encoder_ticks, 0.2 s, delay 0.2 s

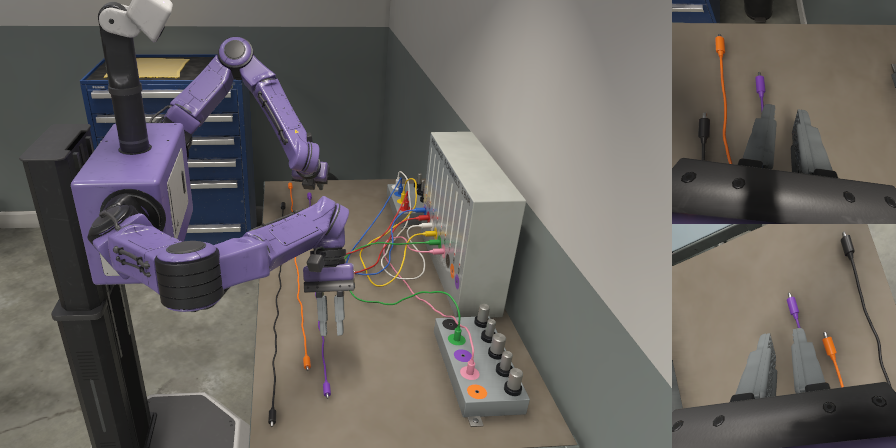R joints 118 58 62 116 -50 -132 19, 456 -337 954, 3 -52 -86, -99 12 -10, 20. L joints 140 35 30 122 -63 -103 -4, 458 331 940, 18 68 -71, 97 -26 0, 20. Torso joints 699. Base. Camera 382 -1207 1684, 8 87 -50, 100 -8 2
3388,2710,2752,3370,1474,549,2265,20,3641,2442,2386,3439,1327,879,2006,20,699,0,0,2048

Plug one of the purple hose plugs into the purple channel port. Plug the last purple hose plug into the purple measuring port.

3316,2664,2683,3382,1403,484,2292,20,3594,2443,2320,3385,1358,891,2091,20,699,0,0,2048
